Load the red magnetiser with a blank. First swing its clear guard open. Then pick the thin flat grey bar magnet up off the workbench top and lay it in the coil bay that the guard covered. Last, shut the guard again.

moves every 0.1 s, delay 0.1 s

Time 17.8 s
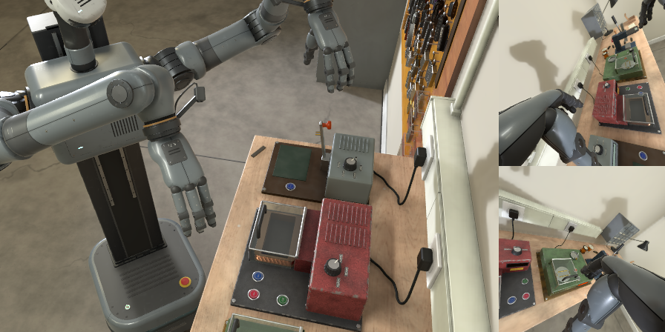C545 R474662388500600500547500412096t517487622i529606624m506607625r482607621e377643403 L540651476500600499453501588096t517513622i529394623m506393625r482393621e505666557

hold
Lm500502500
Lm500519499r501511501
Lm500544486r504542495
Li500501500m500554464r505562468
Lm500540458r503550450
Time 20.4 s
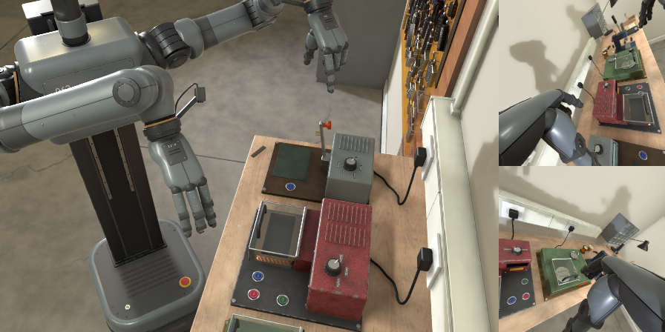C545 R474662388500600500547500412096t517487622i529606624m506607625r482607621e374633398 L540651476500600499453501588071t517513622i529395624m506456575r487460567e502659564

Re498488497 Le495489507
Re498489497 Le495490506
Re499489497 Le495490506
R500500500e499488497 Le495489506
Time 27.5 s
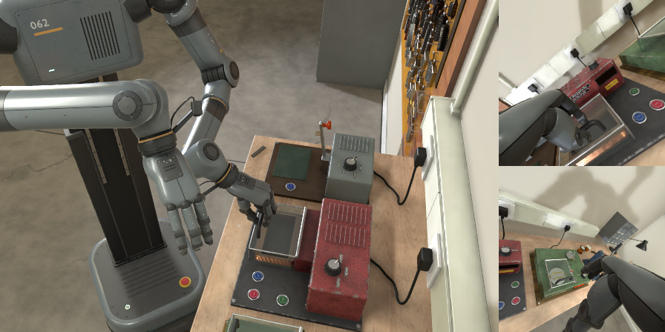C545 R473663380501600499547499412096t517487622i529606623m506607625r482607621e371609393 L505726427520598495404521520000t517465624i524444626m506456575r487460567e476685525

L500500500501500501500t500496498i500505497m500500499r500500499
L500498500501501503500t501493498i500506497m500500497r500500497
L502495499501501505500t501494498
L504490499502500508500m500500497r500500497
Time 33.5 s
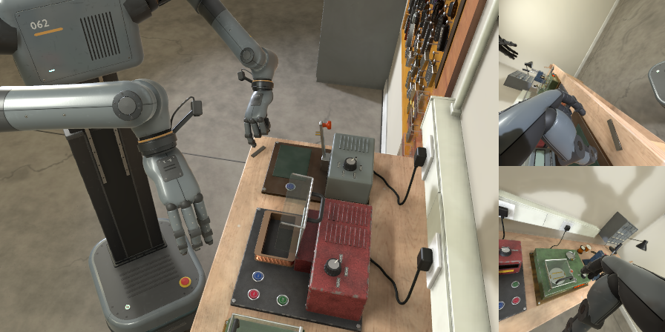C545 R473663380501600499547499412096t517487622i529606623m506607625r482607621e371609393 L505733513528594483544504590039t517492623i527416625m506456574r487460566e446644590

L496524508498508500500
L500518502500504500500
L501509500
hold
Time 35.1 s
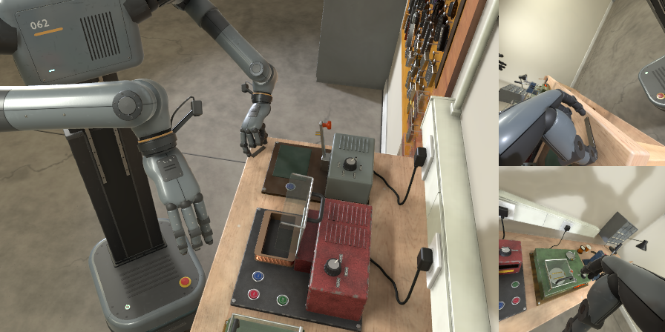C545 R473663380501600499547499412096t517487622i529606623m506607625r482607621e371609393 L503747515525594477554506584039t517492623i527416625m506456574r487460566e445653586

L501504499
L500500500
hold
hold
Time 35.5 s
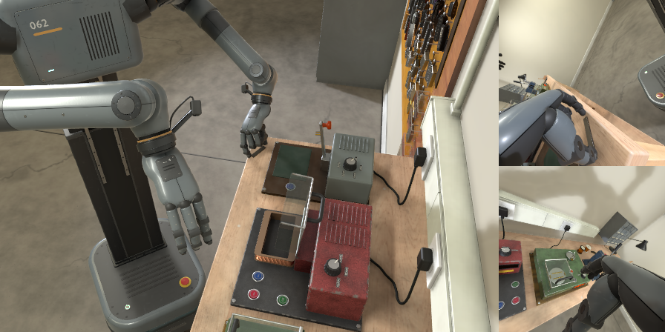C545 R473663380501600499547499412096t517487622i529606623m506607625r482607621e371609393 L503747515526594477554506584039t516491623i527416625m506456574r487460566e446653586

L500500500
hold
hold
Lt501497500i500504500
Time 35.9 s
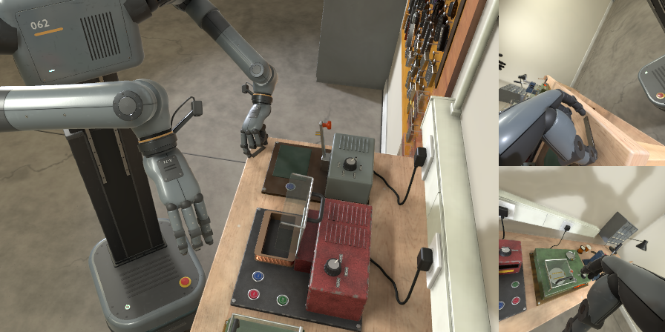C545 R473663380501600499547499412096t517487622i529606623m506607625r482607621e371609393 L503747515525594477554506584038t516491623i527416625m506456574r487460566e446653586

Lt500495500i499505500
Li499505500
Lt500496500i499505500
Lt500497500i499505500
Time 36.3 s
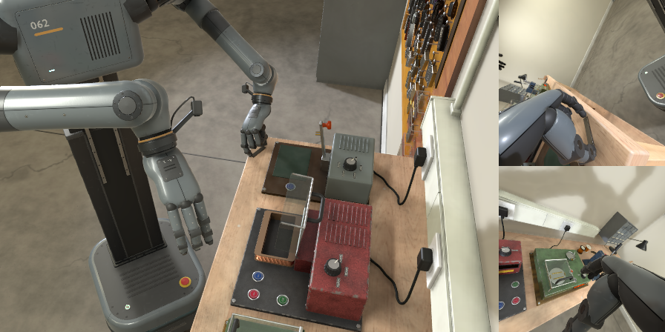C545 R473663380500600499547499412096t517487622i529606623m506607625r482607621e371609393 L503747515525594477554506584032t516488623i526422625m506456574r487460566e446653586

Lt501497500i500505500
Lt500496500i499505500
L500501501t500496500i499505500
Lt500496500i500499500
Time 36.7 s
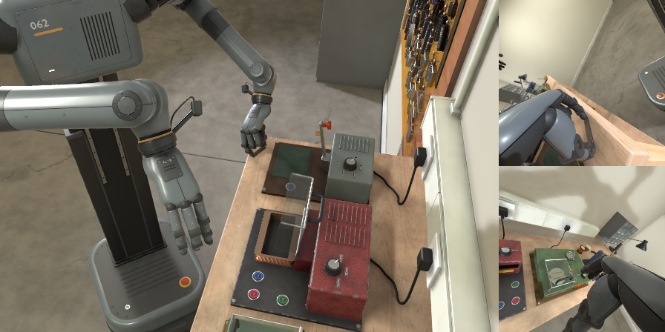C545 R473663380501600499547499412096t517487622i529606623m506607625r482607621e371609393 L503747515525594477554506584026t516484623i526427625m506456574r487460566e446653586

Lt500496500i500499500
L500502500t500496500
Lt501500500i500501500
L500501500t501495499i499506499m500500499r500500499
Lt501490499i499511498m500500497r500500497
Lt502487498i499513497
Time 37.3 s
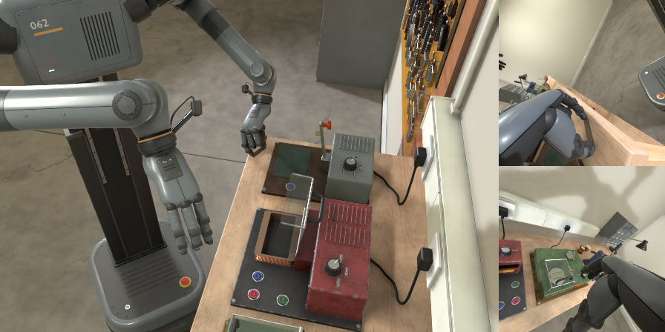C545 R473663380501600499547499412096t517487622i529606623m506607625r482607621e371609393 L503747515525594477554506584024t516482623i526427625m506456573r487460565e446653586

Lm500500497r500500497
Li499513497m500500497r500500497
Lm500500497r500500497
Lm500500497r500500497
L500500500
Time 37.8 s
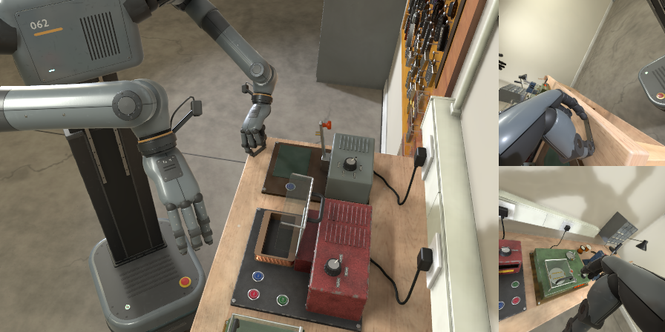C545 R473663380501600499547499412096t517487622i529606623m506607625r482607621e371609393 L503747515525594477554506584024t516482623i526427625m506456569r487460561e446653586

L501495500m500500497r500499497
L503488499t501489499i499511498m500500497
L505478499t501493499i499507499m500500497
L506471495t501494499i499506499m500499499r500499499
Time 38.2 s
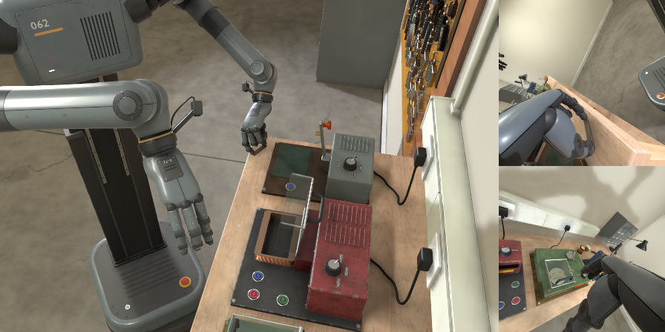C545 R473663380500600499547499412096t517487622i529606623m506607625r482607621e371609393 L504744515525594477554506584024t516482624i526427625m506456565r487459558e446651587

L504470483500497500500r500499500
L503474469501494500500m500500501
L500485458501491500500r500500501
L496495451500489500500
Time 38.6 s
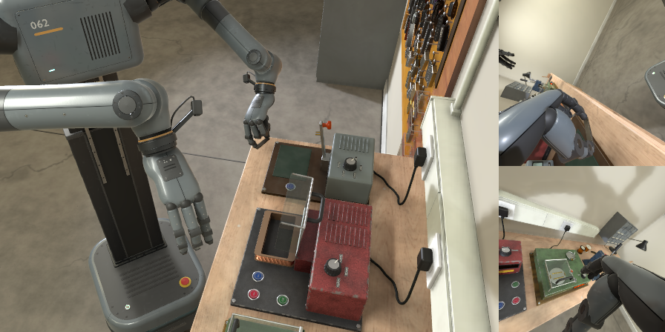C545 R473663380501600499547499412096t517487622i529606623m506607625r482607621e371609393 L506732506527594480548505587024t516482623i526427625m506456565r487458557e448650588

L495499448499488500500
L495499448499488499500t501492499i499508498e496536478
L494499450500489499500t501491499i499509498m500499499r500499499e490542471
L494499449500488500500t501489499i499510498e487544464
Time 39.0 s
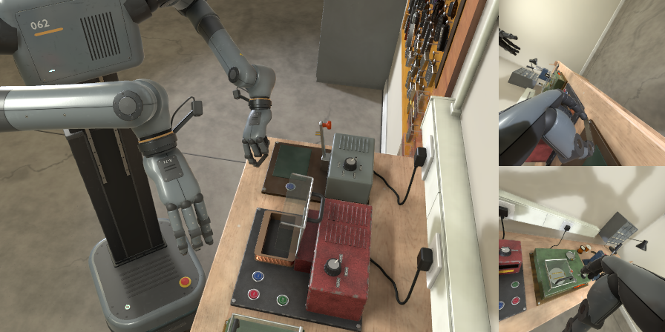C545 R473663380500600499547499412096t517487622i529606623m506607625r482607621e371609393 L505731483530594484532506594024t516482623i526427625m506456565r487458558e448664578

L495499449500488500500t502488498i499512497e486542459
L496499449500489499500t502487498i499513497m500500499r500500499e486539455
L497500450500489499500e487535451
L498500450500489500500e497527454
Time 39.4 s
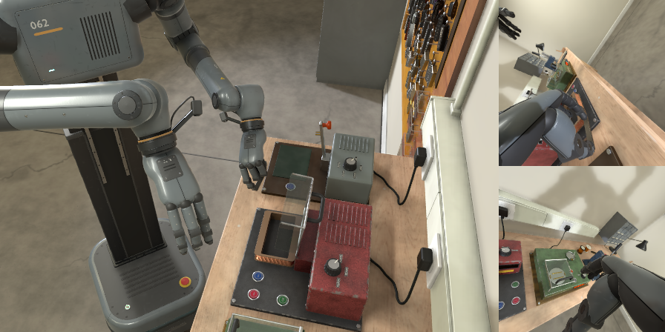C545 R473663380500600499547499412096t517487622i529606623m506607625r482607621e371609393 L503731460532594490516506599024t516482624i526428625m506455564r486457557e443682558

L502499449500490500500e511520458
L509500451500491499500e523515462
L519503454500494499500e527512461
L526507461500497500500
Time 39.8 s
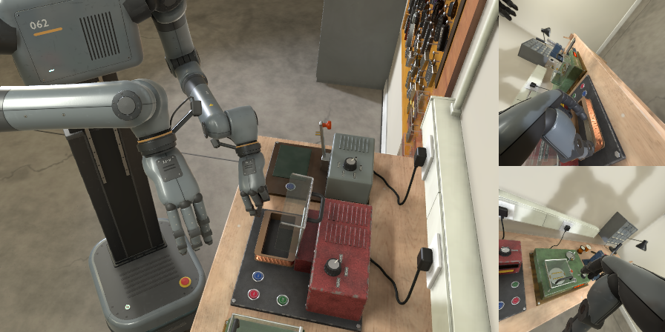C545 R473663380501600499547499412096t517487622i529606623m506607625r482607621e371609393 L504731440533594494502505600024t516482624i526428625m506455564r486457556e448688544

L526517472500498500500
L521526484
L513525493
L507519499
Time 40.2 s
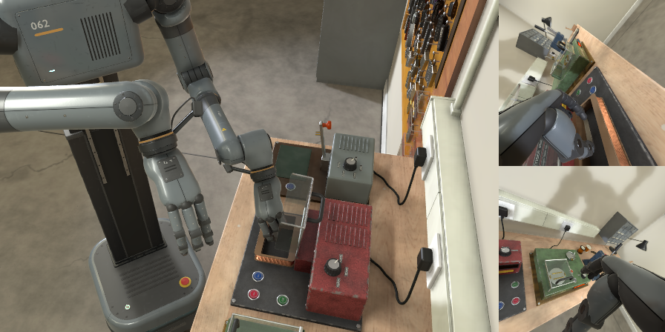C545 R473663380500600499547499412096t517487622i529606623m506607625r482607621e371609393 L515738427533594496499504600024t516482624i526428625m506455564r486457556e458691530

L504512501
L503507501t501491498i499509498
L502504501t501494499i499506499
Lm500500501r500500501
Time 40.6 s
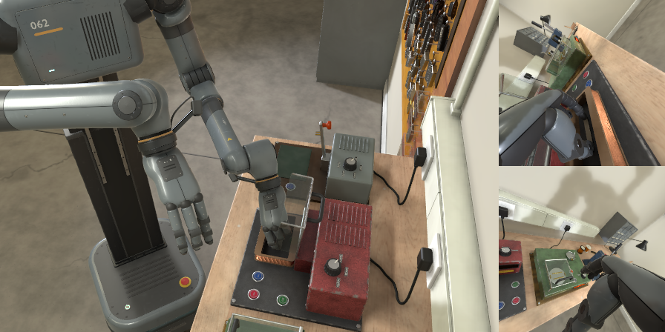C545 R473663380501600499547499412096t517487622i529606623m506607625r482607621e371609393 L517744427534594496499505600024t516482623i526428625m506455564r486457556e459691529

Lt501493499i499507499
Lt501491499i499508498
hold
L500501501t502495499i500504499m500501502r500501502
Lt501501500i500497500m500501507r500502506
L500499501t501505500i501493500m500501509r500501507
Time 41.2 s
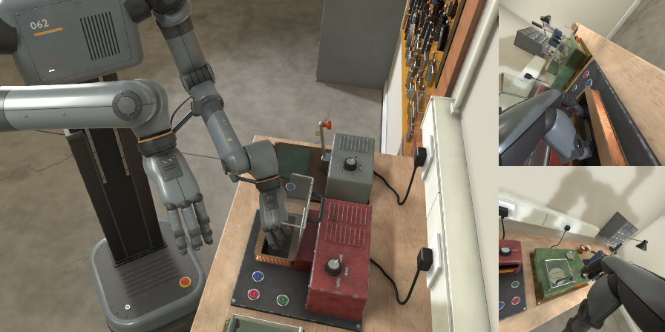C545 R473663380501600499547499412096t517487622i529606623m506607625r482607621e371609393 L517744427534594495499505600024t516482623i526427625m506456566r487458559e459691529

L499496501i501493500m500500507r500500506
L497491500i500494500m500500504r500501504
L494484501i500498500
L487474503500498500500
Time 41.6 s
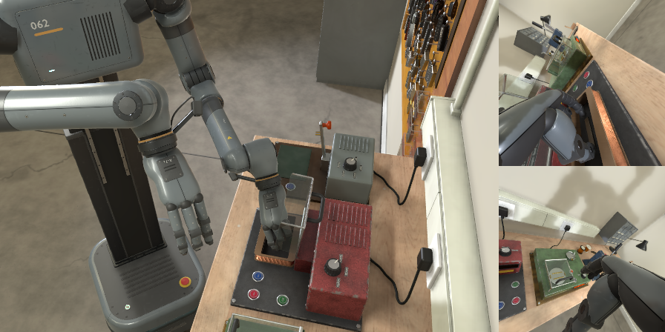C545 R473663380500600499547499412096t517487622i529606623m506607625r482607621e371609393 L517742427534594496499505600032t517487623i527420625m506456574r487459566e459690530

L479468505501496501500i500501500
L469471508503491503500e487500509
L463475508504486504500e494499511
L470476507504483505500e501499505
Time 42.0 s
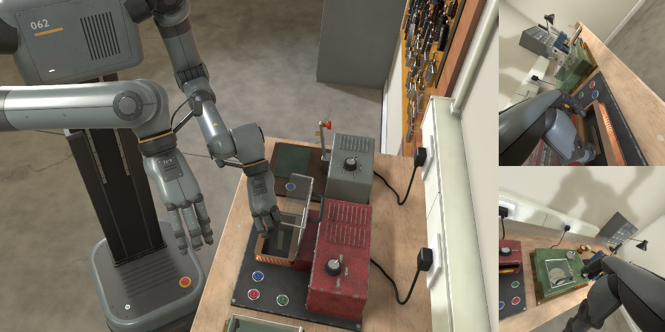C545 R473663380500600499547499412096t517487622i529606623m506607625r482607621e371609393 L505729430531595501489502599032t517487623i527420625m506456575r487460567e453691534

L482476504504482505500e502501494
L491474501503482506500e507501487
L497473499503483506500e508502481
L500472499503483506500e508502477
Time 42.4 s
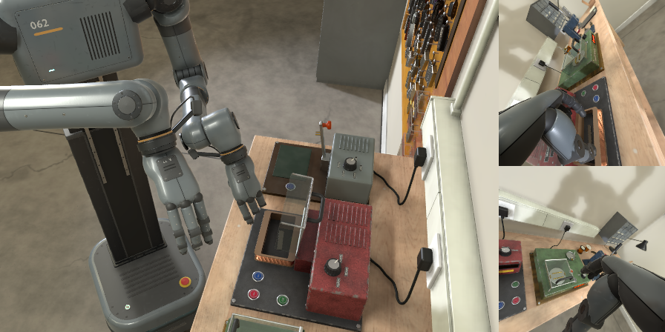C545 R473663380501600499547499412096t517487622i529606623m506607625r482607621e371609393 L498719431523597512465497594032t517487623i527420625m506456575r487460567e455691532

L502471499503483506500e513500476
L503471499502483506500e512499474
L504472499502483506500e513498474
L506473498502482506500e515497474
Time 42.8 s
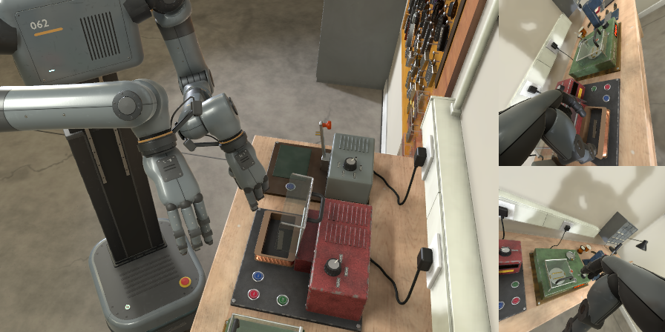C545 R473663380501600499547499412096t517487622i529606623m506607625r482607621e371609393 L498706431509598519443490581032t517487623i527420625m506456575r487460567e459691522

L510474497501482506500e511496472
L514478496500483507500e510495472
L519481495500483507500e512493473
L529486492500483506500e514491472
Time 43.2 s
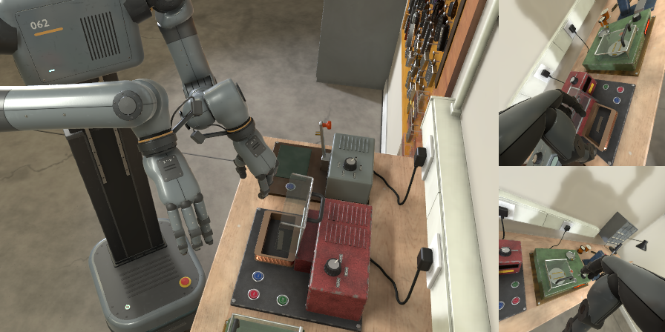C545 R473663380501600499547499412096t517487622i529606623m506607625r482607621e371609393 L502695430494598520425482563032t517487623i527420625m506456575r487460567e464689510

L538492489499483505500
L547499487499484505500
L551504486499486504500
L552506485498487504500
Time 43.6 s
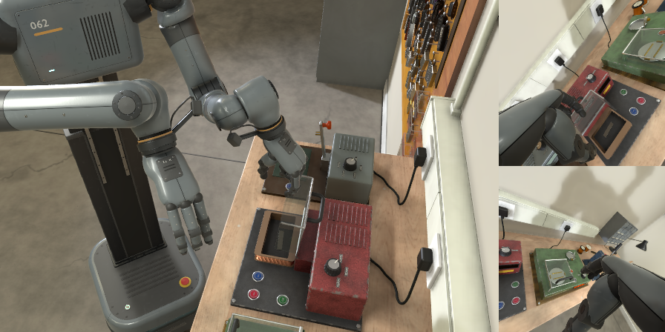C545 R473663380501600499547499412096t517487622i529606623m506607625r482607621e371609393 L517691426480597516413475542032t517487623i527420625m506456575r487460567e471685498

L550507485498487503500
L544510488498488502500
L536513491498490502500
L520515495498494501500
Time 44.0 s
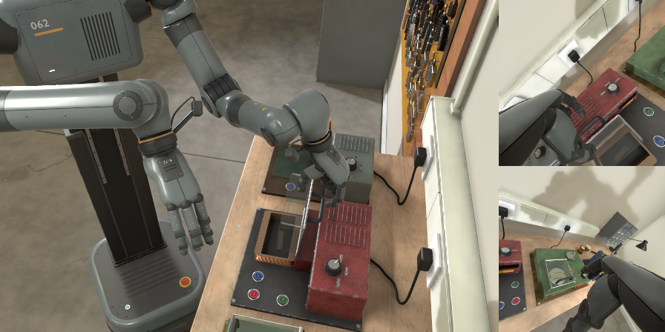C545 R473663380501600499547499412096t517487622i529606623m506607625r482607621e371609393 L538695420471595510408470525032t517487623i527420625m506456575r487460567e480677488

L505515498
hold
L498502501500500499500
hold
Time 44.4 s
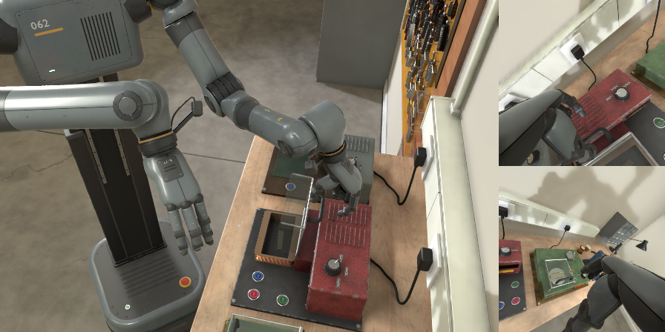C545 R473663380500600499547499412096t517487622i529606623m506607625r482607621e371609393 L543700419469595507407469520032t517487623i527420625m506456575r487460567e482675487

hold
L500501499t500497500i500503500
L499502499t500491500i499509500
L498503499t500488500i499512500
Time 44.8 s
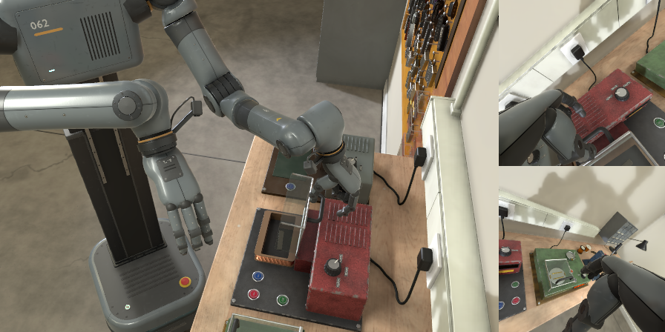C545 R473663380500600499547499412096t517487622i529606623m506607625r482607621e371609393 L543700419470595507407469520031t517487623i526421625m506456575r487460567e481675488

L498504500t500489500i499511500
L497507501t501500500i500501500
L497510501t501496499i500505499m500500499r500500499
L497511501t500498500i500502500m500499500r500500501
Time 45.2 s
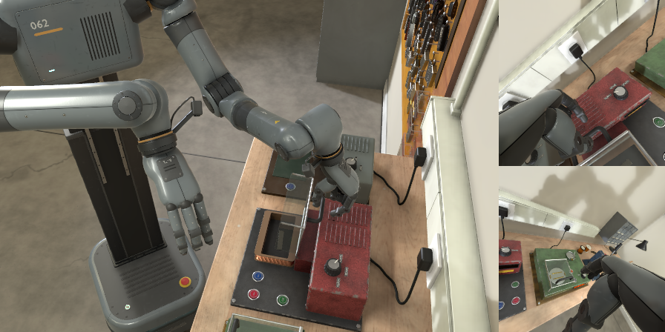C545 R473663380501600499547499412096t517487622i529606623m506607625r482607621e371609393 L542702418470595507407469520014t517476624i525433625m506456575r487460567e480676488

L497510501m500500501r500500501
L497509501t499501500i500499500m500500501
L497508501t500496499i500505499m500500499r500500499
L498505501t500499500i500501500m500500499r500500499
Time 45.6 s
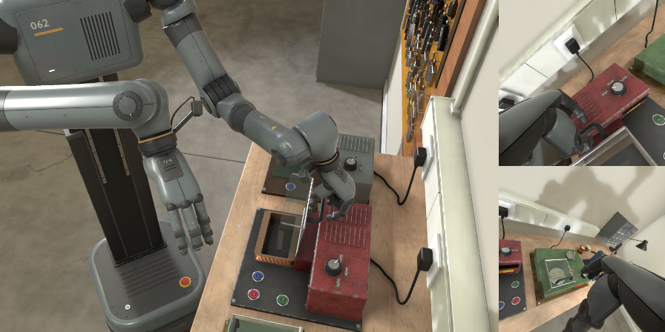C545 R473663380500600499547499412096t517487622i529606623m506607625r482607621e371609393 L541708419470595507407469520012t517474623i525435624m506456575r487460567e478678490

L499503500t500497500i500502500
Lt500493499i499505499m500500498r500500498
Lt500501500i500499500m500500501r500500501
Lt500502501i500497501m500500501r500500501
